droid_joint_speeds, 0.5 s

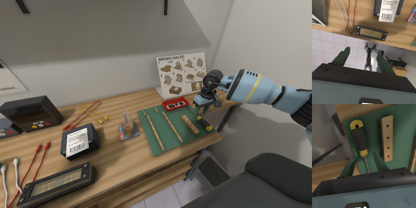R joints 110 67 -85 98 -92 89 -150, 498 -417 58, -1 0 -100, 0 100 0, 54. L joints 139 61 -80 123 116 -107 -112, 371 270 260, 0 -1 -100, 0 -100 1, 80. Torso joints 406. Base. Head -21 39. Camera 194 -31 472, 72 -28 -63, -36 -93 0

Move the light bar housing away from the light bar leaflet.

[0.18, -0.08, 0.08, 0.23, 0.12, 0.22, 0.85, 0.27, -0.01, 0.00, -0.01, 0.00, -0.01, 0.01, 0.00, 0.27, 0.003, 0.000, 0.000, 0.000, 0.00, 0.00]
